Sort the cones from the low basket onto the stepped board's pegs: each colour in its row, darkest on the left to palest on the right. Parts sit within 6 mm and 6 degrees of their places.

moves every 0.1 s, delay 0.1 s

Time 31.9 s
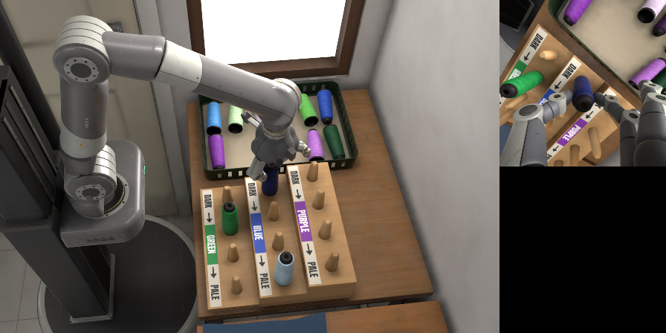C556 R518775439498600508572496569034t500470676i530604672m500528678r470603672e427669430

R500498500t500501500m500498500
R499487500t500499500m500501500
R497478503499502500500t500498500m500502500
R485487515497509502500t500496500m500503500
R474504529495517504500t500495500m500504500
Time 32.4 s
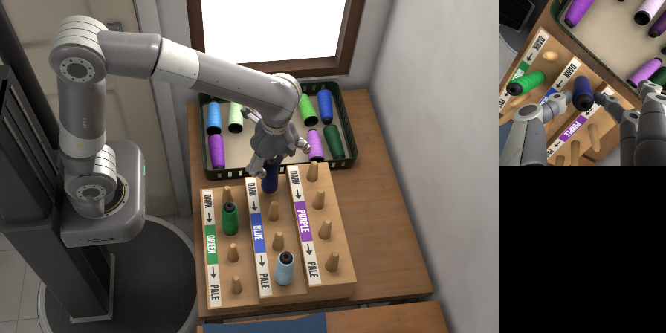C556 R516769440499600507574496567038t500469676i530604672m500530678r470603672e423668430

R468518536494521504500t500488500i500510493m500512500r500510494
R466525537495522505500t500489500i500514490r500515490
R466527536495521506500i500515490r500516489
R468526534495520506500i500512491r500513490
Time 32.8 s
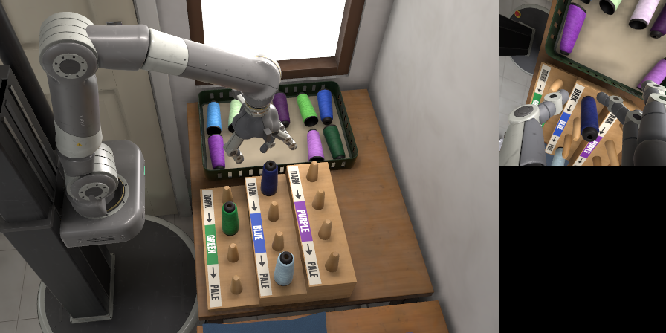C556 R504776454494600501590505544055t500460676i530611668m500538678r470610668e420668431

R473522528497517505500i500508494
R479516521499513503500i500505496r500505496
R487510513499509502500
R493505507500505502500i500501499
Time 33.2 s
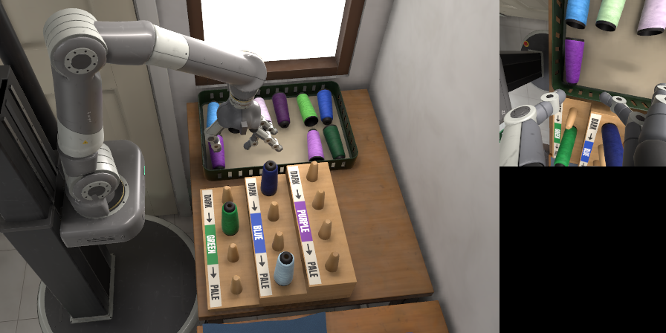C556 R492786466486599498597514519062t500456676i530623658m500542678r470623658e422668434

R498502503
Ri500501499
R500500500500500500500i500502498
hold
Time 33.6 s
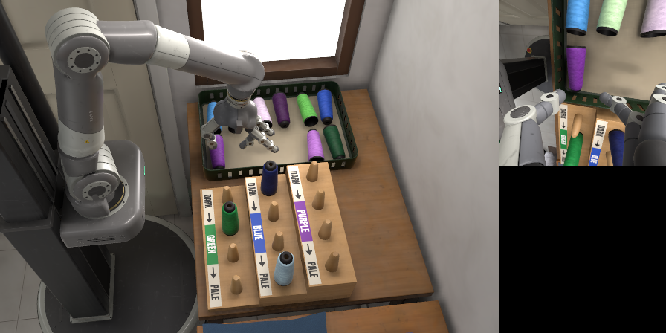C556 R490788468485599498598516514062t500456676i530623659m500542678r470624657e423668435

hold
R498511500
R497523499
R496528499i500503497
R496526500
